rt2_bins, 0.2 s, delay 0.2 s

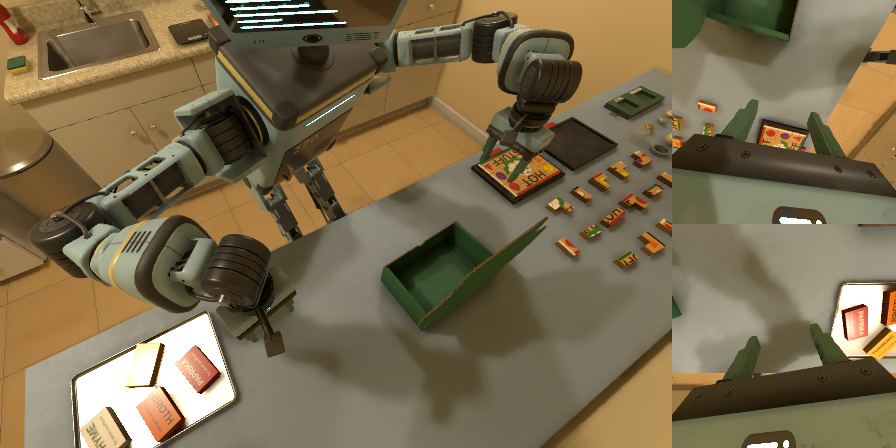R 430 -433 1028, 0 1 -100, -7 -100 -1, 70. L 554 160 1072, -1 0 -100, -98 21 1, 70. Base. Camera 643 -470 1584, -41 40 -82, 72 69 -2

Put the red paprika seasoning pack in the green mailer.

0 111 97 120 129 128 133 92 128 128 128 128 128 128 93 128 128 128
